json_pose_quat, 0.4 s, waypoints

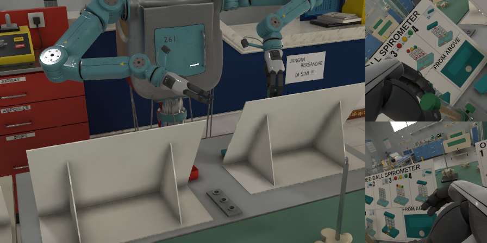R 456 -51 215, 7 86 -50, 100 -8 0, 58, tips 15 10 124, 24 83 125, 6 83 125. L 480 183 196, -1 0 -100, -97 23 0, 24, tips 15 -26 124, 24 -65 125, 6 -66 125. Base. Camera 1703 -603 684, -86 33 -38, 37 93 -3
{"right": {"position": [0.456, -0.051, 0.215], "rotation": [0.340, -0.636, -0.586, -0.368], "gripper": 0.058, "thumb": [0.015, 0.010, 0.124], "index": [0.024, 0.083, 0.125], "middle": [0.006, 0.083, 0.125]}, "left": {"position": [0.480, 0.183, 0.196], "rotation": [0.004, 0.620, -0.785, 0.000], "gripper": 0.024, "thumb": [0.015, -0.026, 0.124], "index": [0.024, -0.065, 0.125], "middle": [0.006, -0.066, 0.125]}, "base": [0.000, 0.000, 0.000]}

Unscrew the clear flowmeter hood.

{"right": {"middle": [0.006, 0.084, 0.125]}, "left": {"position": [0.481, 0.183, 0.196], "rotation": [0.000, 0.889, -0.459, 0.001], "gripper": 0.009, "thumb": [0.017, -0.041, 0.120], "index": [0.023, -0.057, 0.123], "middle": [0.006, -0.058, 0.122]}}
